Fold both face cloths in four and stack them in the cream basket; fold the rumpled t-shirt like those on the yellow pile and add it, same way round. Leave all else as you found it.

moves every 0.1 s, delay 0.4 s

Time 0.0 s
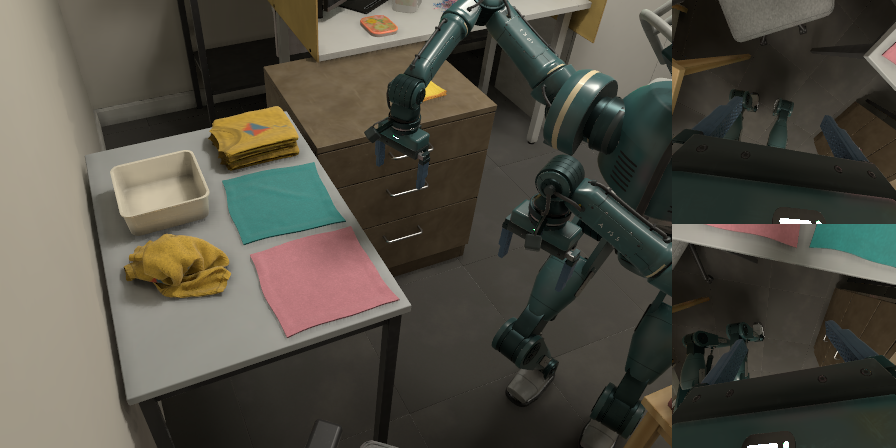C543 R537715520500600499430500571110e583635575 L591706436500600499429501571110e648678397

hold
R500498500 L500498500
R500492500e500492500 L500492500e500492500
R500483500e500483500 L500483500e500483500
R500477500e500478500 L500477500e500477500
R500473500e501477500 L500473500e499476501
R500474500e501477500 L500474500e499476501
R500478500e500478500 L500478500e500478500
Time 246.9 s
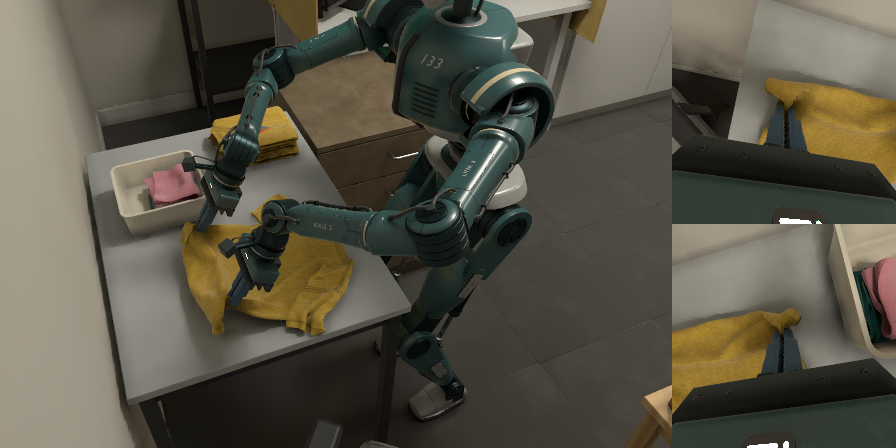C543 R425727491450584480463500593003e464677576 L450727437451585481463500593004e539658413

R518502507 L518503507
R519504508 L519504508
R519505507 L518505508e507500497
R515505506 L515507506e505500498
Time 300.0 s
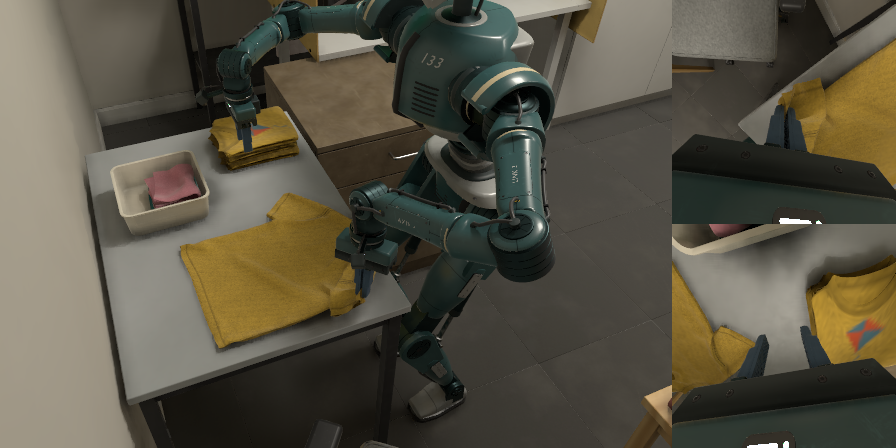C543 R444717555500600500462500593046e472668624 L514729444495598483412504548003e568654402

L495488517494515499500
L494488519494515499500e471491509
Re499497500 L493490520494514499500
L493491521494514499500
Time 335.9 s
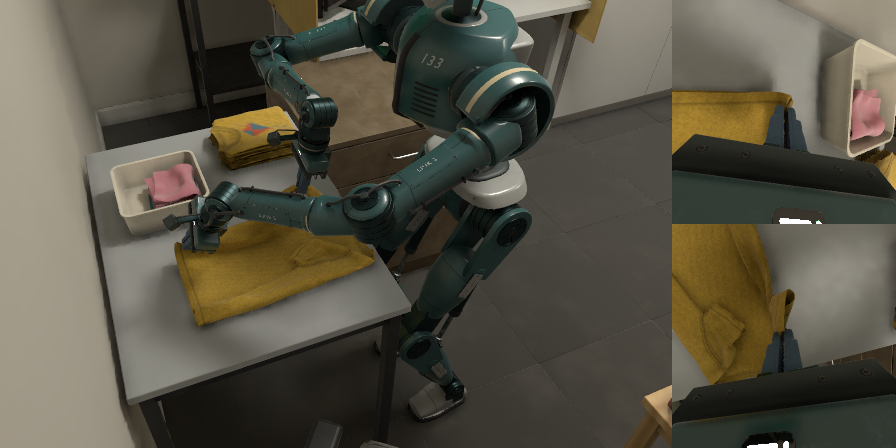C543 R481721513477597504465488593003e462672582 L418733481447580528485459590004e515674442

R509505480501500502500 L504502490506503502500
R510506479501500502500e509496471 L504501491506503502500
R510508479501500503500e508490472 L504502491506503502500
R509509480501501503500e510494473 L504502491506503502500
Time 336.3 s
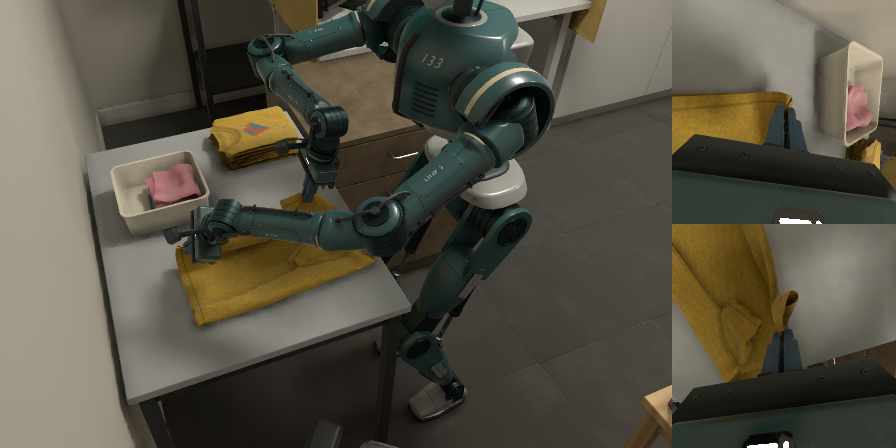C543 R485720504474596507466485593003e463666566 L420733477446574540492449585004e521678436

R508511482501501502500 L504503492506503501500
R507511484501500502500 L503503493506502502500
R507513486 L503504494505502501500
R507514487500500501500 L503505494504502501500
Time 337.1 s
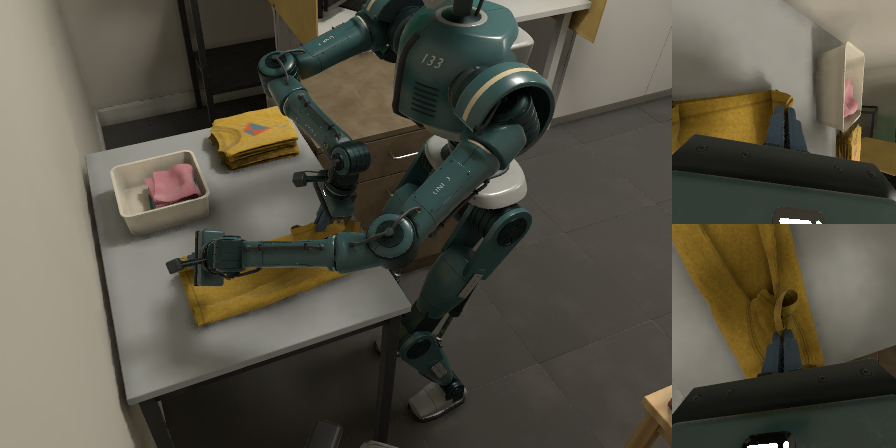C543 R492729488469594510469480593003e471667547 L423735470447564555501435576004e525685435

R502506498
hold
L500500500
R500500500500500501500
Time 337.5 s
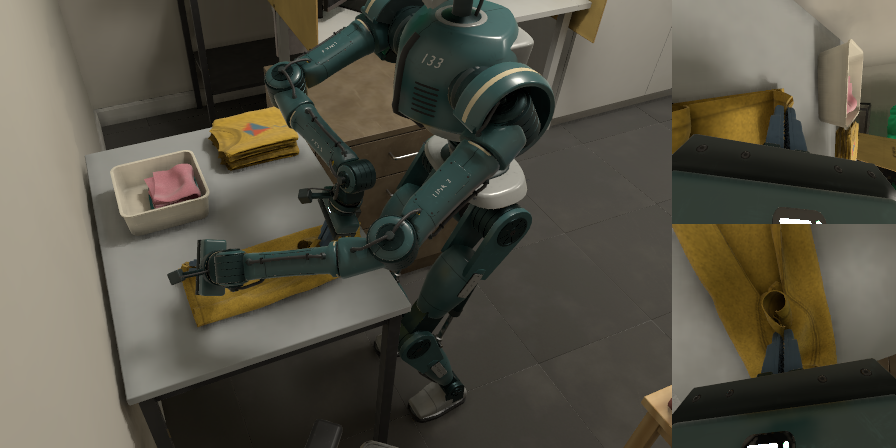C543 R493735485468594510469480593003e473670544 L424738469448562559503432574004e526687437

hold
hold
hold
L500499500500500500514
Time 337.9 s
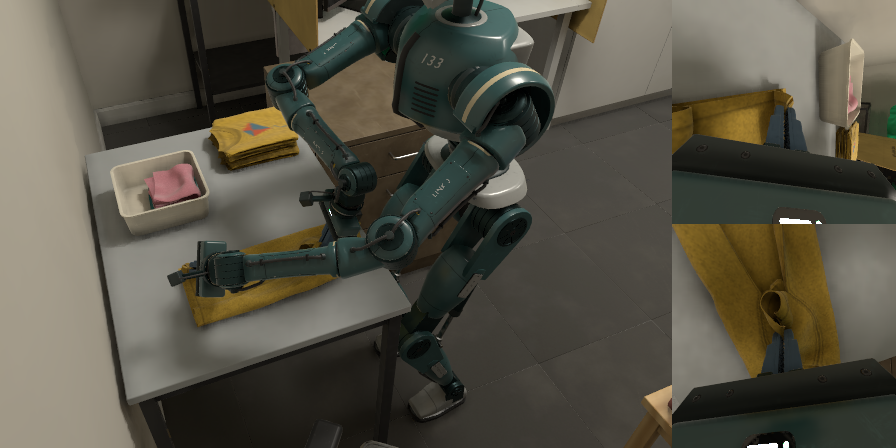C543 R494736485468594510469480593003e474671543 L424738469448562559502432574004e525687437

L500498500500500500509
L500497499
L501497498499499500508
L501497498
L501498498499499500510
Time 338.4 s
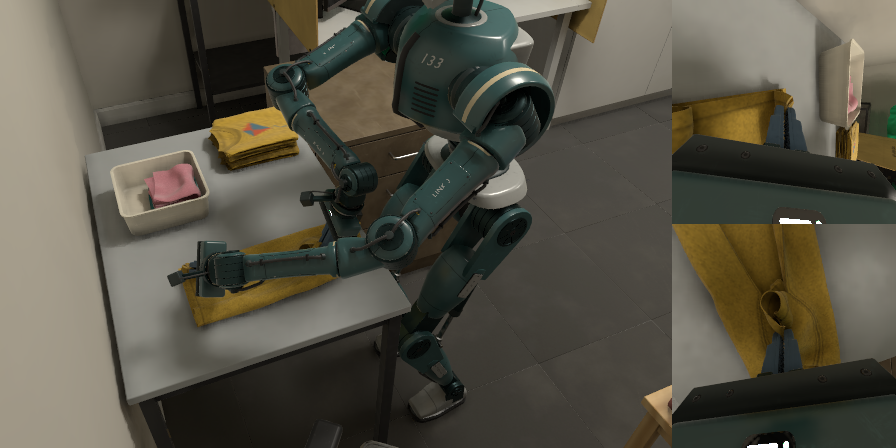C543 R494736485467594510469480593003e474671543 L424738469448562559502432574009e525687437

L501499497497499499500
L502500495495498498500e501491491
L504501490492496496500e502487488
L507502486489494494500
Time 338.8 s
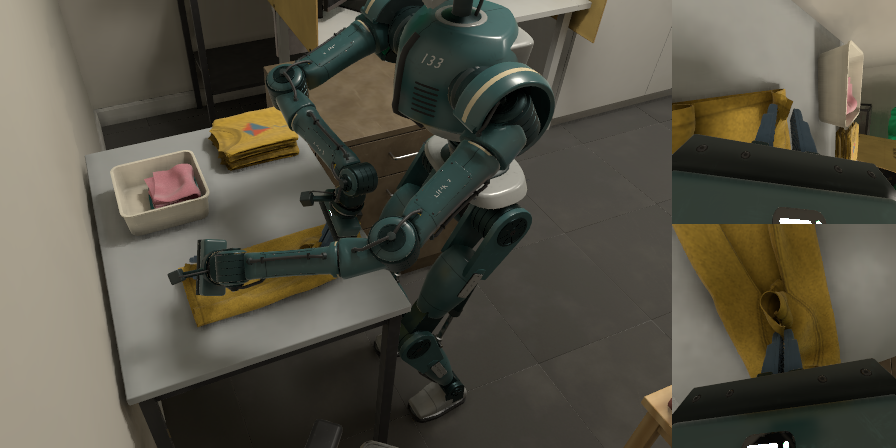C543 R494736485467594510469480593003e474671543 L424737468447563557502433574025e526686435

L507500485488494493500
L507499485489495493504
L507496485489496493500
L508494486489497494505
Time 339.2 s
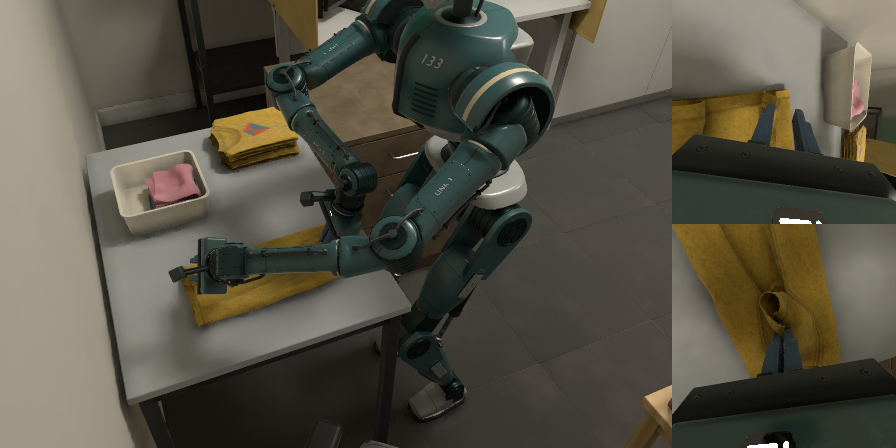C543 R494736485467594510469480593003e474671543 L425737466447568551497439579026e527683432

L509490486488502494500
L511487486488507494503
L511483488488510494500
L512482489488510494503
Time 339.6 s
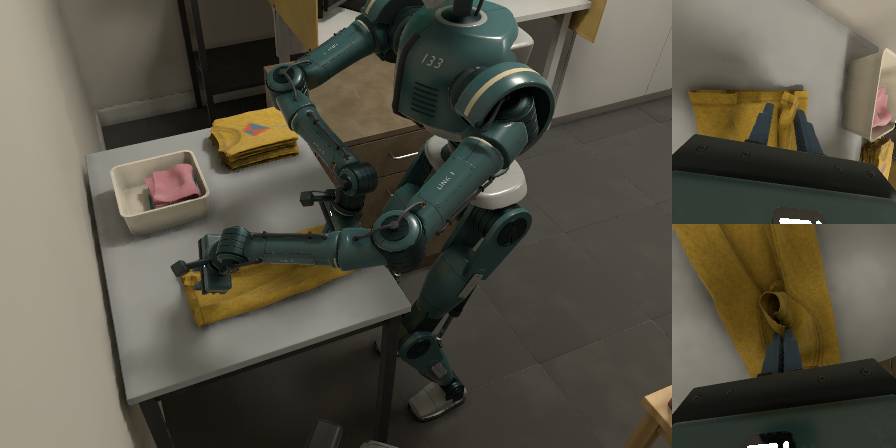C543 R494736485467594510469480593003e474671543 L428736458452582532484456588033e527674427

L512483489488510494500
L512486489488510493500
L512489489490512494500
L512492490493514495504e501489497
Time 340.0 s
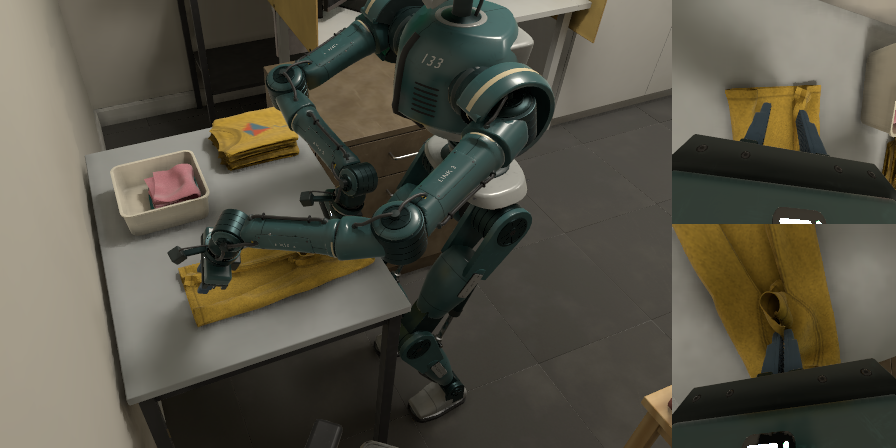C543 R494736485467594510469480593003e474671543 L433730453461590521491474596039e526667425

L512494489495515495500e501489497
L512495489496515495500
L512496489496515496500
L512495490496516496504
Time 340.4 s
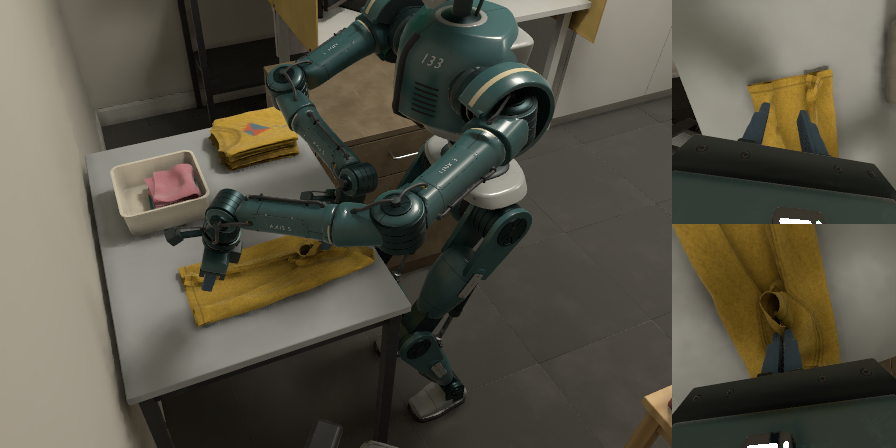C543 R494736485467594510469480593003e474671543 L438724448472595511505490599043e526662424

L512495490496516496500
L513496489496515495500
L513497490496515495500
L513497490495515496503
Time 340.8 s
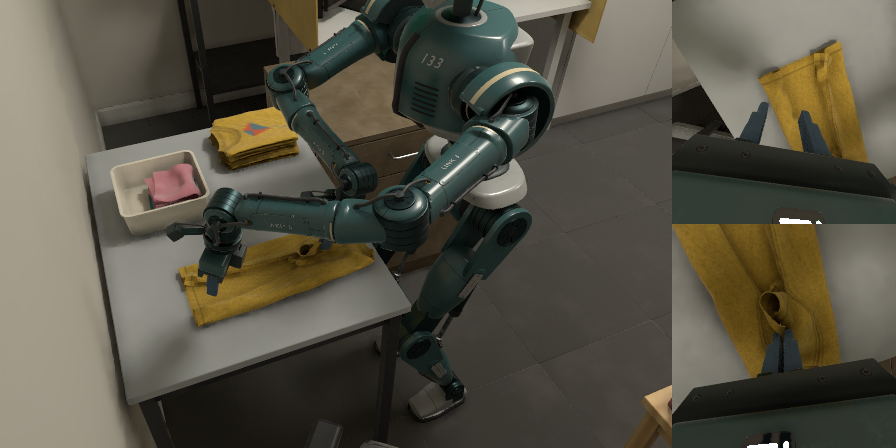C543 R494736485467594510469480593003e474671543 L443722443480597511527495596047e527659422

L513498490495515496500
L513498490496515495500
L513498490496515495500
L513499491496515496503
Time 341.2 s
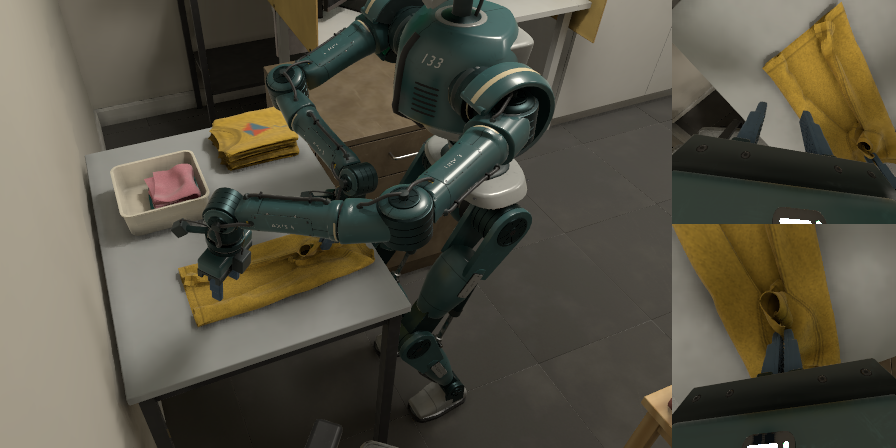C543 R494736485467594510469480593003e474671543 L448720439488599509546498589047e527658421

L511500493497512497500
L508500495498508497500
L504500497498504498500
hold
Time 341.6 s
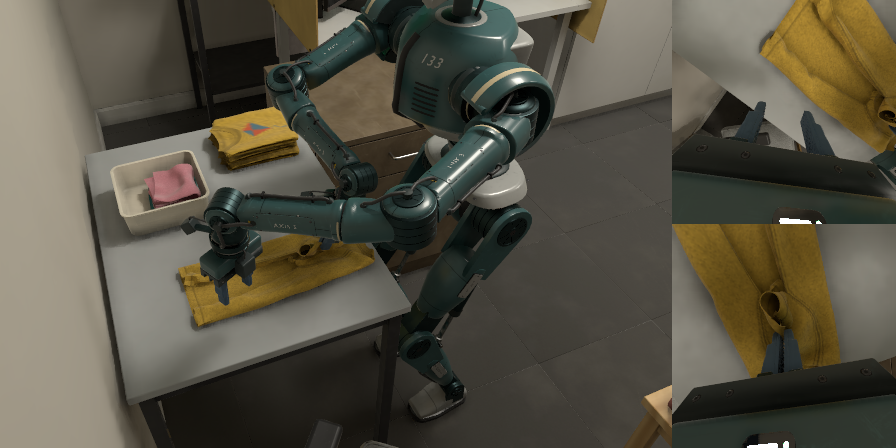C543 R494736485467594510469480593003e474671543 L454719434497600503567500574053e529656419

L500500501500500500500
hold
L500500500
R499501500503501501500
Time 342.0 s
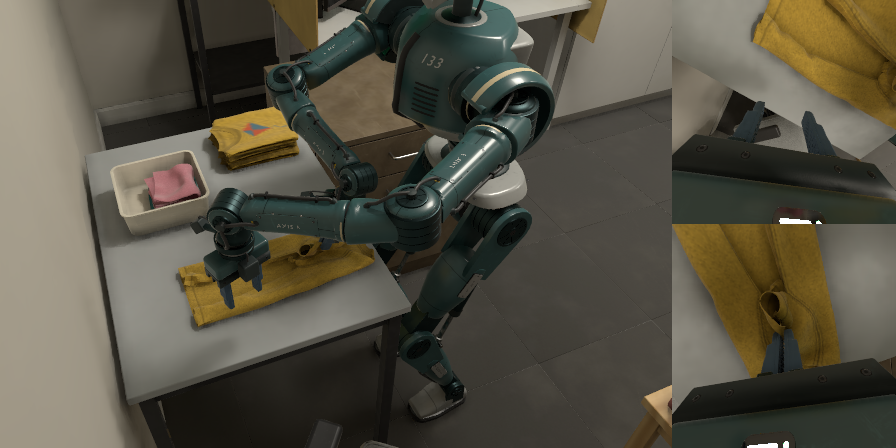C543 R494736485467594510469480593003e474671543 L457719432500600500574500567053e530656419

R499502500507502502500
R500503500512503504500
R501504499514504505500
R500503499515504505500
R500502499515504505504
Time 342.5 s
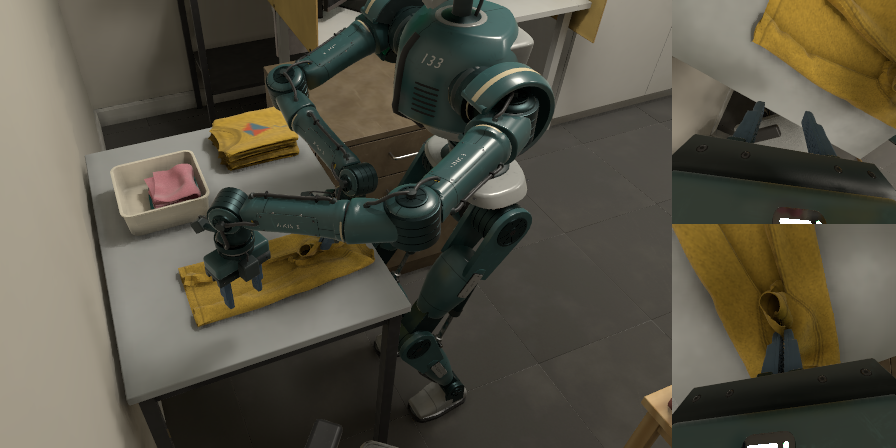C543 R494736485467594511470478593003e475671543 L457719433500600500574500567053e530656419

R500501498512503504500
R500500499509502503508e517508489
R500499499
R500498499501501500508e504507499
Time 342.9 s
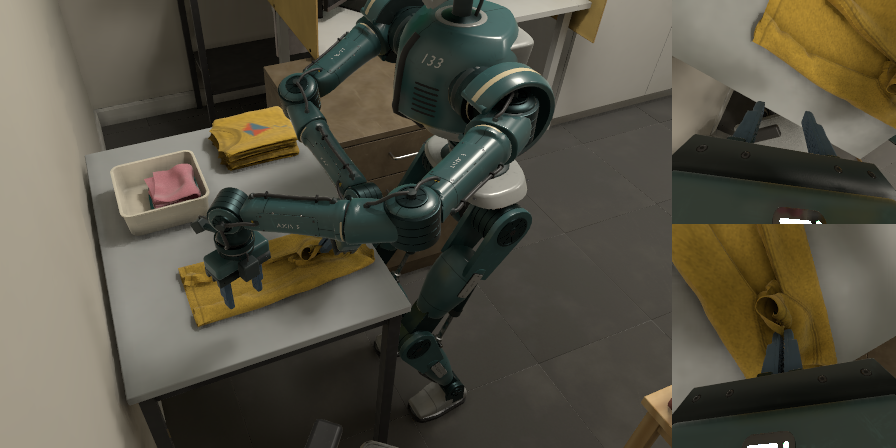C543 R494738484463587531476459588003e482672533 L457719432500600500574500567053e530656419

R500498497500500500500e503509501
R500499497500500500505e503509502
R500499496499500500500e502505501
R500499495497499499500
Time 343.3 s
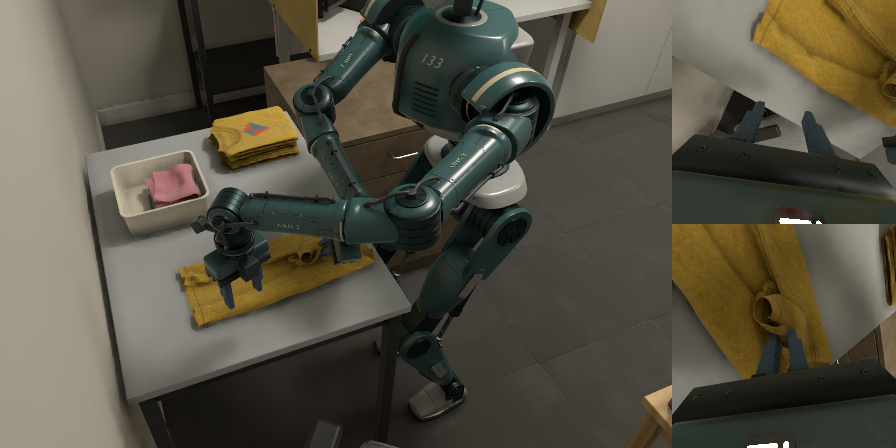C543 R494738484461581544481446582017e490675528 L457719432500600500574500567053e530656419

R500500490495498497500
R498501486493498495500
R498501484491498494500
R498500484491497494503
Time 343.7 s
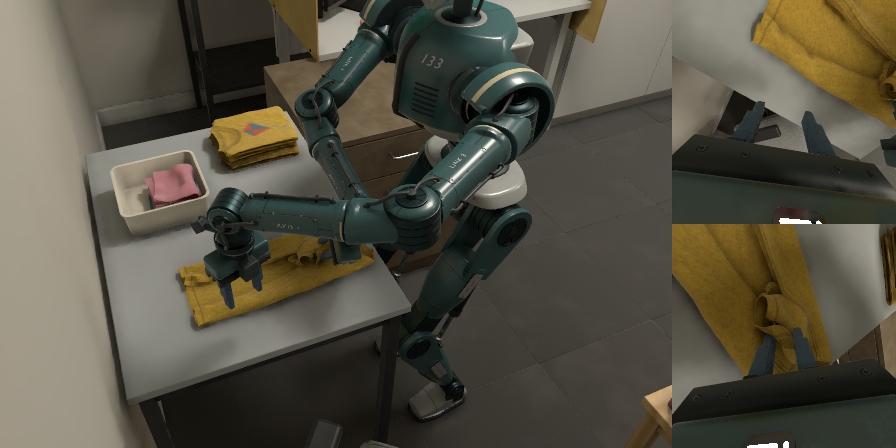C543 R494737483461581544481446582026e491677528 L457719432500600500574500567053e530656419

R499494484490496493500
R499486485490494491503
R496482491491491491500
R492482497493489492503
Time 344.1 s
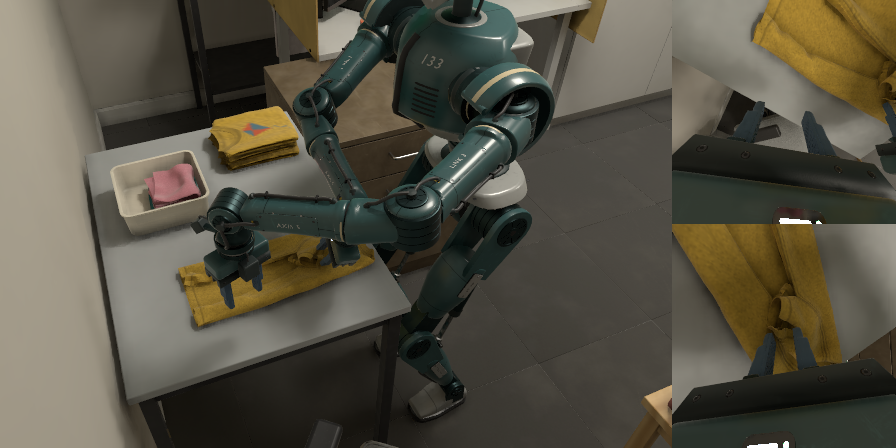C543 R493737477466588533475458587026e489677529 L457719432500600500574500567053e530656419

R487481502495487493500
R485481507496486493500
R482482510497486492500
R480484512497486492505
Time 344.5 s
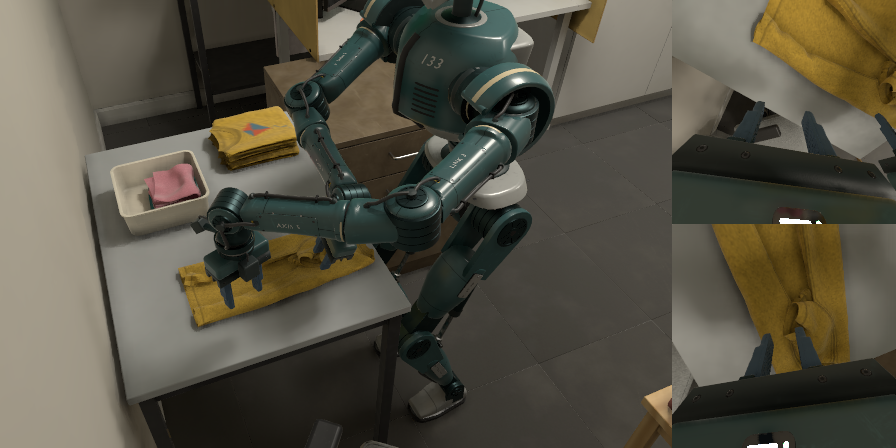C543 R492732472474595519464472589032e484675533 L457719432500600500574500567053e530656419

R479487511497486493500
R480491511497485493500e484493525
R479496510498485494500
R478499509500485496505
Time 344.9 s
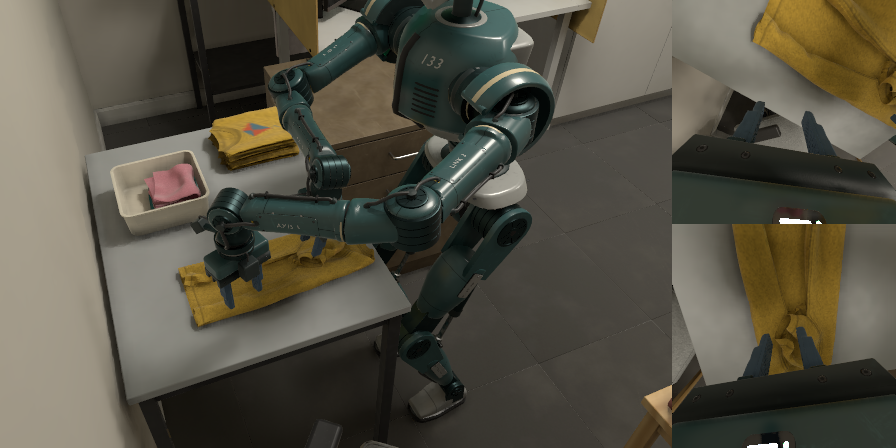C543 R485723475483598507442484580039e473671545 L457719432500600500574500567053e530656419

R477500507501484497500
R476500506501483497500
R475500506501484498500
R475500506501484498505
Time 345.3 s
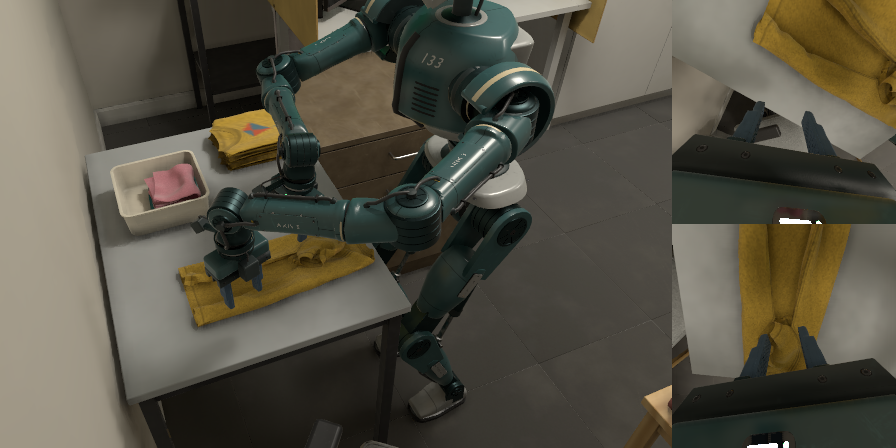C543 R476720479491600499424494565044e467669554 L457719433500600500574500567053e530656419

R474500506501484497500
R473500505501484498500
R471500505501483498500
R471500505501484498503
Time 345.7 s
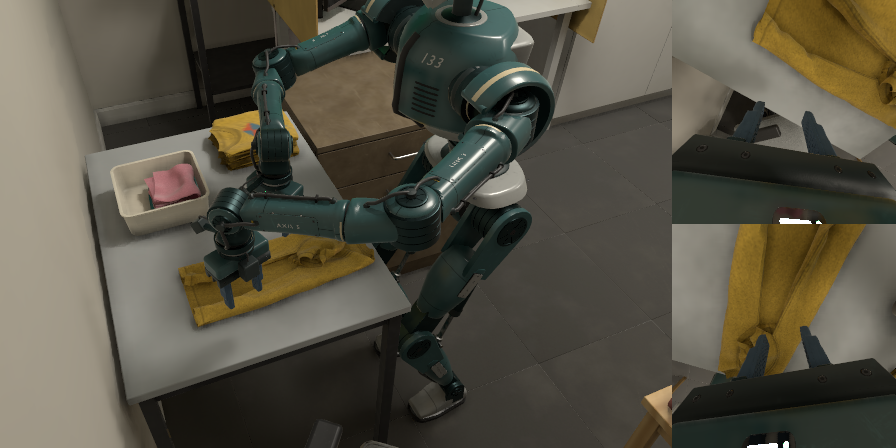C543 R467720482494600499412495547045e466668558 L457719432500600500574500567053e530656419

R477500504500488498500
R484500502500491499500
R492500501
R498500500
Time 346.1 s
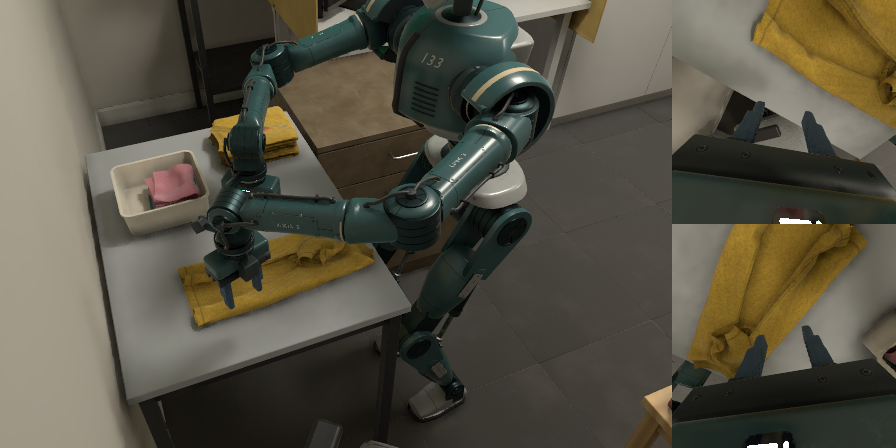C543 R455720484498600500403498524050e465666559 L457719432500600500574500567053e530656419

hold
R500500500500500500500
hold
R500500500 B501500501
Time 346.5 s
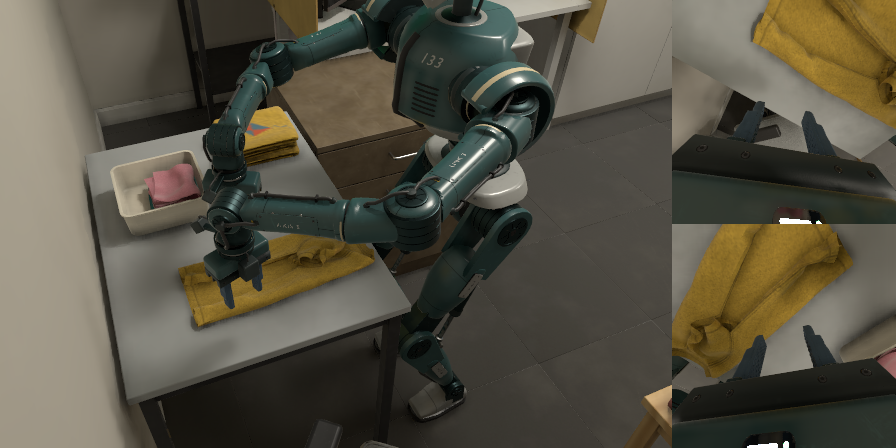C543 R448720486500600500401500511053e465665559 L457719432500600500574500567053e530656419

B509496508
B521490519
B532486528
B533486529
B523490520
hold
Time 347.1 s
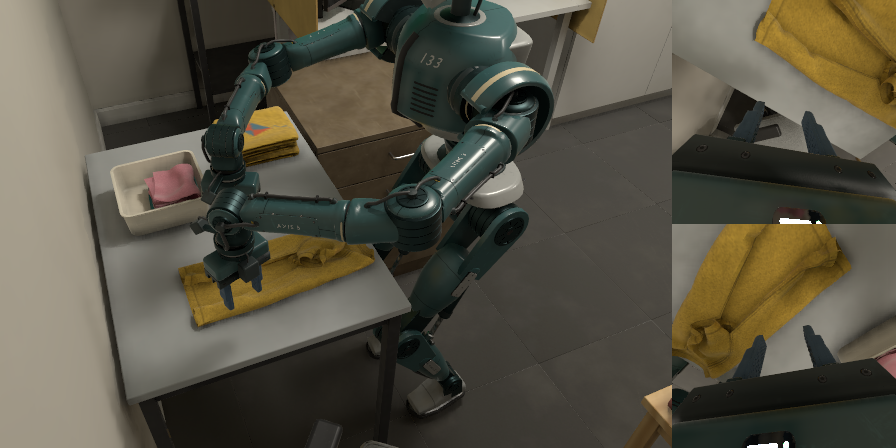C543 R446720484500600500400500509053e463665558 L456719431500600500573500568053e529656419

hold
hold
hold
hold
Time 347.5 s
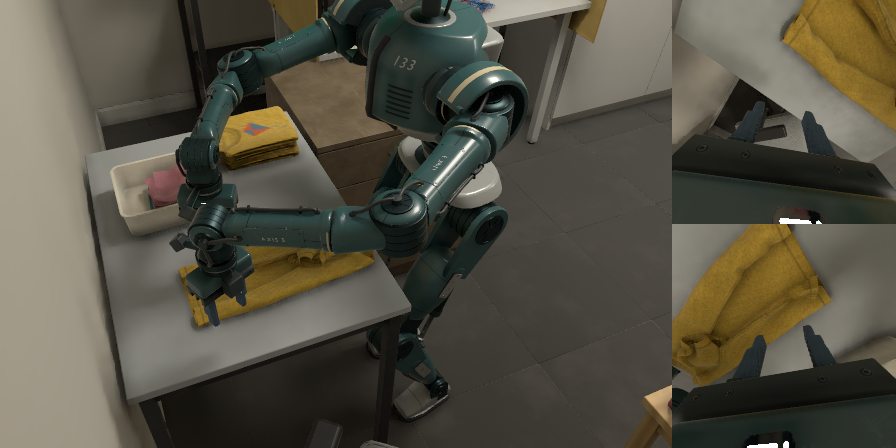C543 R437721475501600500400501502053e448665550 L451720423501600501568499573053e525656416

hold
R496501500500497500500 L496501506500503500500
R491502499500494500500 L490503512500506500500
R487505499500491500500 L486506518500508500500
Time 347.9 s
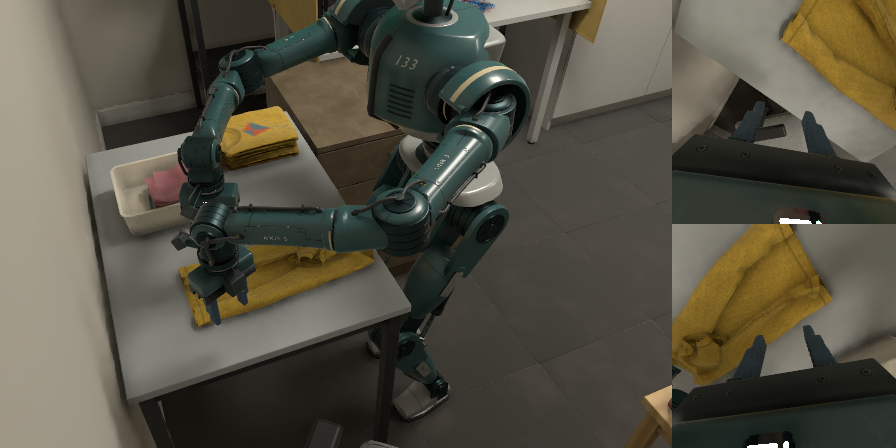C543 R438720476500600500400500502053e449665550 L451719424500600500569500573053e525656416

R485507499500489500500 L484509522500510500500
R485510498500488500500 L483511522500511500500
R486512498500488500500 L483513521500512501500
R486513498500489501500 L485515519499512501500
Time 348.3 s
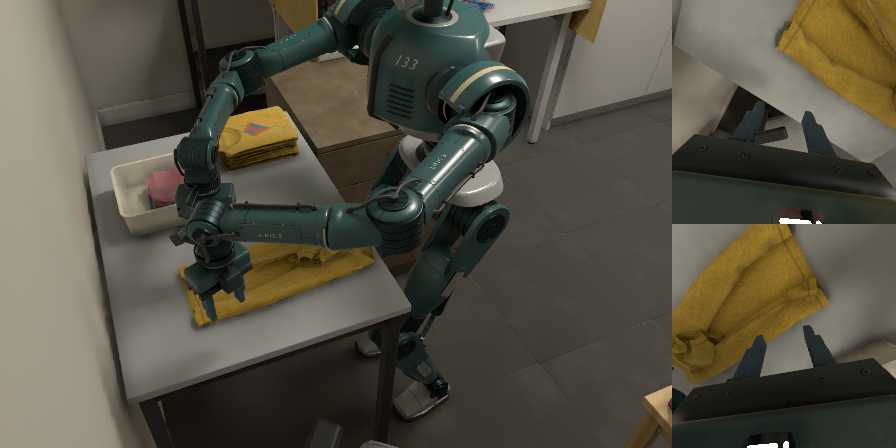C543 R434721476500600500400500494053e449665550 L448720428500600500574499567053e521657419

R487514497500489501500 L486516518499511500500
R488517497500489500500 L487518516500511500500
R489519497500490500500 L489521514500510501500
R491517497500492501500 L492518510500507501500
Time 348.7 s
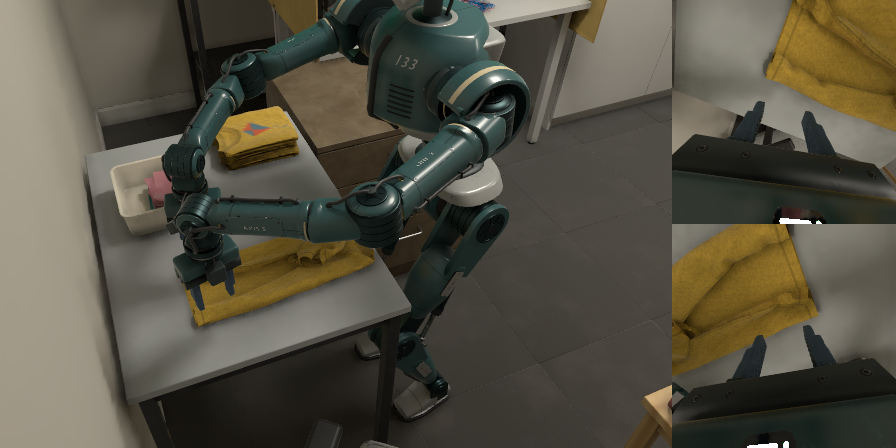C543 R429725475501600500402501479053e450666547 L442725436500600500583500555053e516659424

R495512498500495501500 L494513507500505500500
R497506499500498500500 L497507504500503500500
hold
R500500500
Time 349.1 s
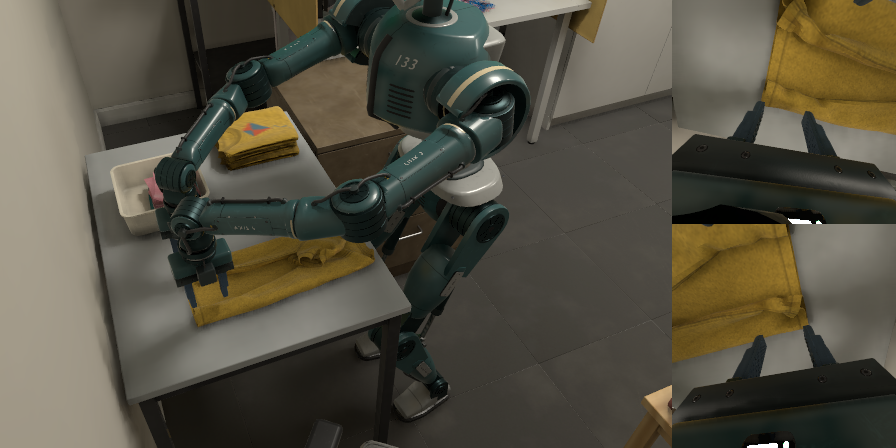C543 R423734474500600500407500463053e454669542 L436734443500600500591500541053e509664433

hold
hold
R500504500 L500504499
R500509500 L500508498
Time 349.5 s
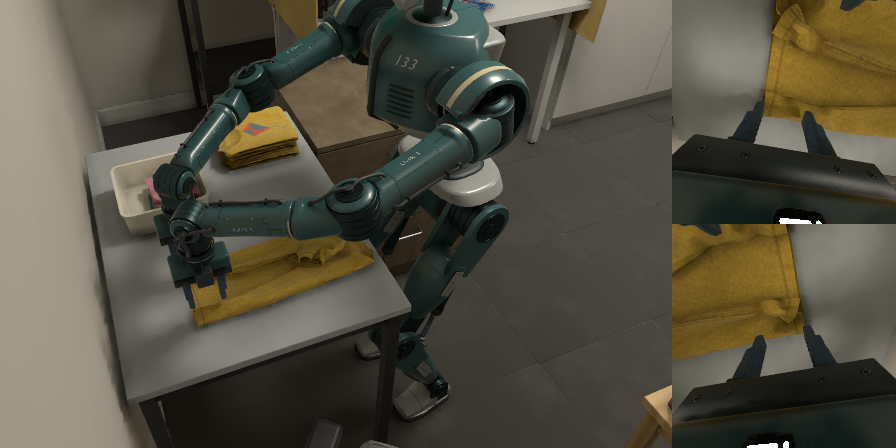C543 R423735473500600500408500461053e455669540 L436736444500600500592500539053e508665435

R499511500 L500511499
R499511500 L500511499e498502503
R500510499 L500510498
R500510500 L500509498
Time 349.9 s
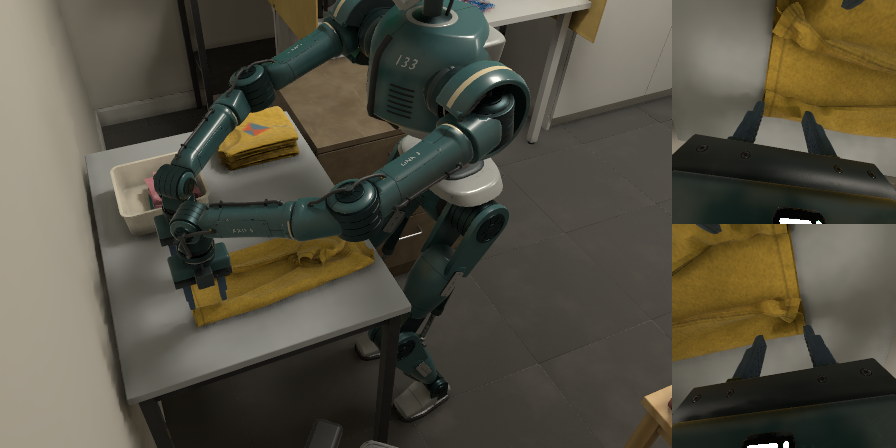C543 R423737474500600500408500461053e456670540 L436737444500600500592500539053e508666435

R499506500 L500506498
L500502499
R500500500499499500500
hold
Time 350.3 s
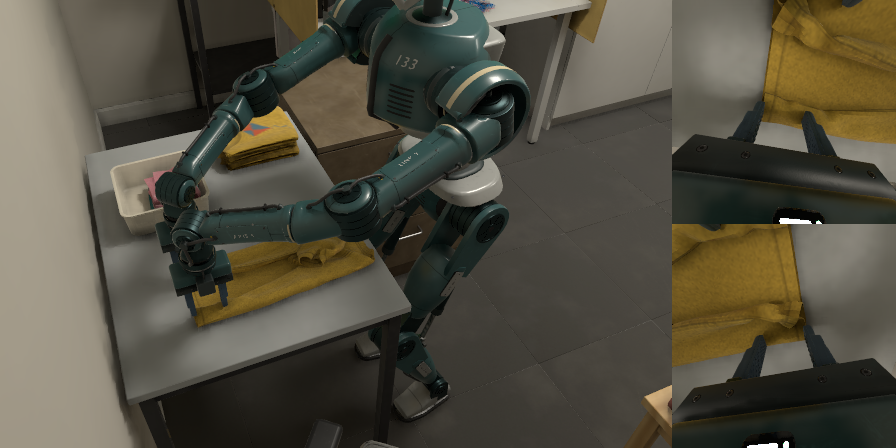C543 R423742473500600500408500461053e457672538 L436742443500600500592500539053e508668436

R500500500500500500500
R500500500
hold
R500502500 L500502500
